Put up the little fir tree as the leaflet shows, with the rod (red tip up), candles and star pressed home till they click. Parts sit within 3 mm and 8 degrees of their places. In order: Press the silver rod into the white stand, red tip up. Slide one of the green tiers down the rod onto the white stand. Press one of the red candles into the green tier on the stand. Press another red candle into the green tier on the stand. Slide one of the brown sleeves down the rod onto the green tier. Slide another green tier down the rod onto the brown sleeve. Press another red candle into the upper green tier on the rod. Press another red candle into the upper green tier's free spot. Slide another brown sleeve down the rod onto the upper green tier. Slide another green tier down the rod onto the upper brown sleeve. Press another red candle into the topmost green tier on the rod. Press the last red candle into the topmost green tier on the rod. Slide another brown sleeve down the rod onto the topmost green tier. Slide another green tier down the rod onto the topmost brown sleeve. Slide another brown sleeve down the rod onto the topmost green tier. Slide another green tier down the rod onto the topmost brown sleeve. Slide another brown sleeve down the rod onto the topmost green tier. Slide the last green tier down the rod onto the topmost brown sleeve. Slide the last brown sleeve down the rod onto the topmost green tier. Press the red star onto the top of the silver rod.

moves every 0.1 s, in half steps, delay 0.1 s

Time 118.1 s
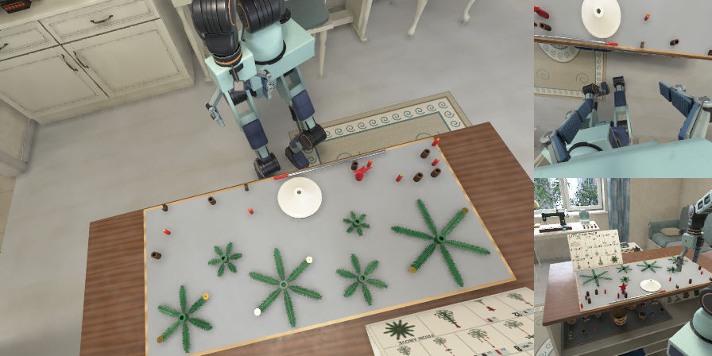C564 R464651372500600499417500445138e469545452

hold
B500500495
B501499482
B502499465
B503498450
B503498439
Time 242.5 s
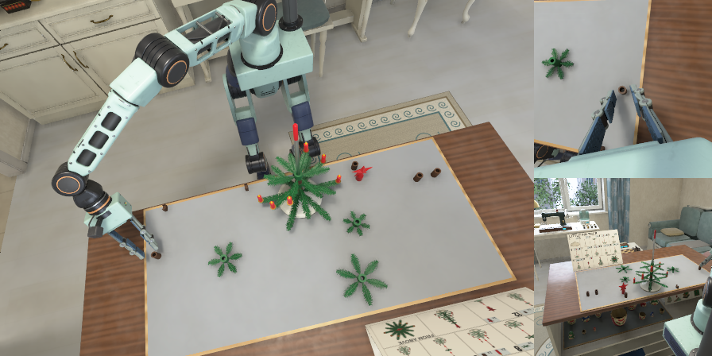C564 R384694288528587458417500445034e423609378

R514526483
R516532482
R510528487
R504516492
hold
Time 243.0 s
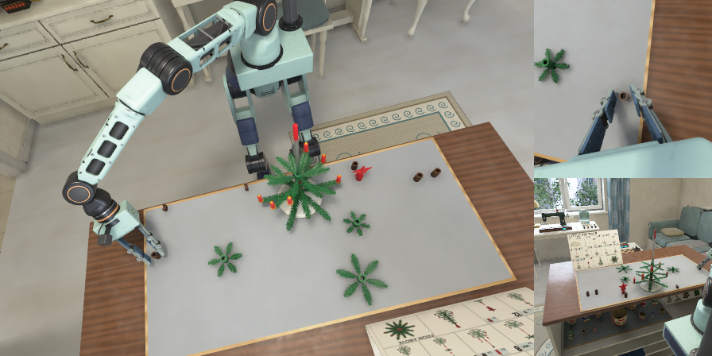C564 R387700285528587458417500445034e424614376

R500500500
R501500502500500500466
hold
R500500500
hold
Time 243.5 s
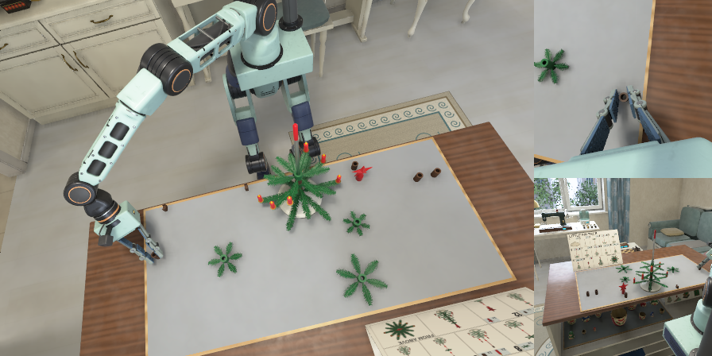C564 R387700284528587458417500445019e424614376

hold
hold
hold
hold
R505476503500502500500
R516450507e527448501
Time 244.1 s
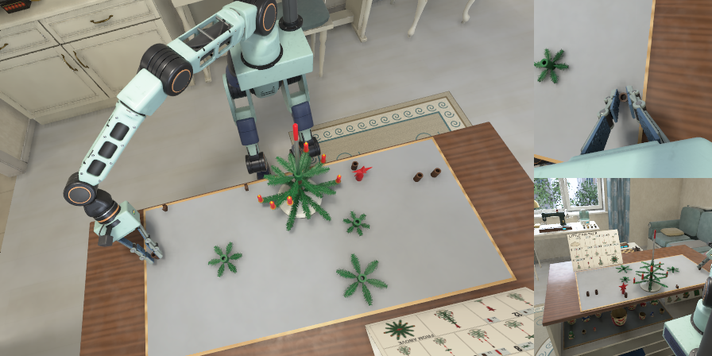C564 R387700285528587458417500445018e424614376

R534426513500502500500
R552420519
R563418523
R569422526
R570426528502500499500
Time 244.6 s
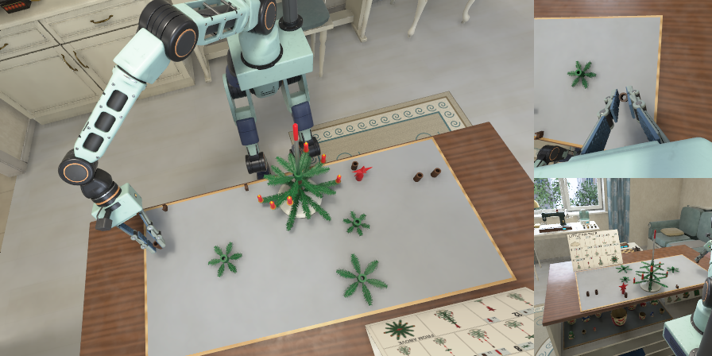C564 R399680289527586457416499446018e435593379

R573426528502502499500
R574426530502504499500
R576428528503504500500
R576428528502506499500
R576428528502508499500
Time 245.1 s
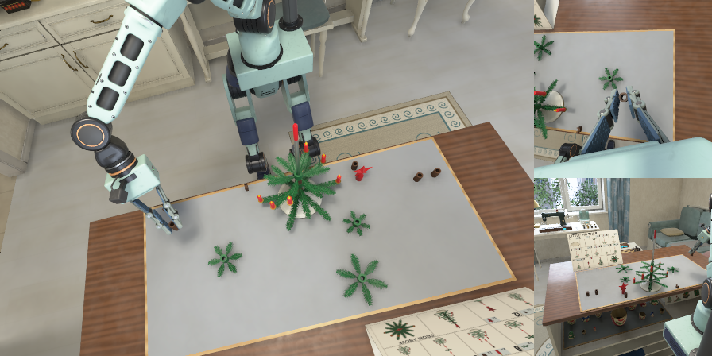C564 R420661297525586456414499449018e451571391

R573428528502510499500e560446557
R576428528502514499500
R574430527502516499500
R573430528501518502500
R576428528501522502500
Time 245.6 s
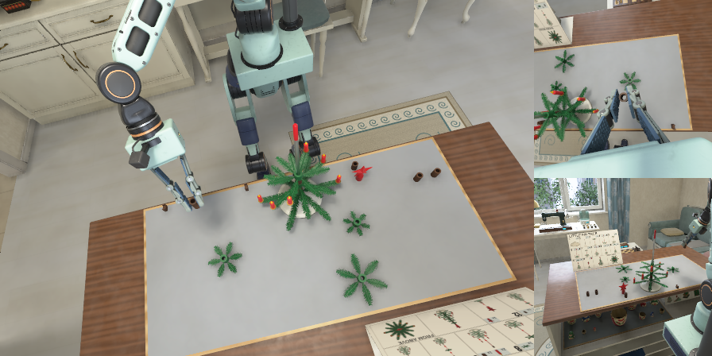C564 R440642305520586454408500461018e466556408

R576430528500526500500
R574432530502526499500
R577432530502528499500
R577432530500530500500
R577436530500532500500
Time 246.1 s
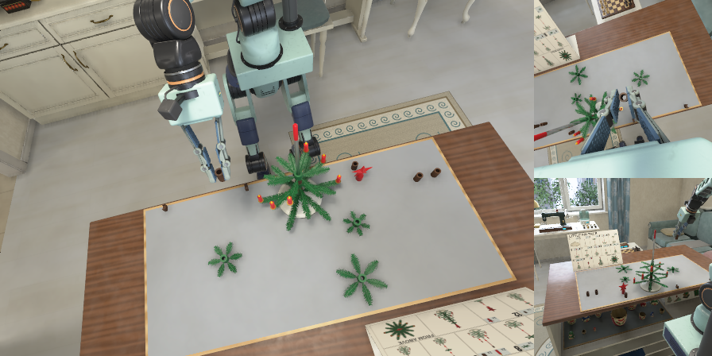C564 R460623314507586450401500484018e473547431

R578436531502534499500
R578436531502534499500
R579440533502536499500
R582442533500536500500
R585450533500536500500
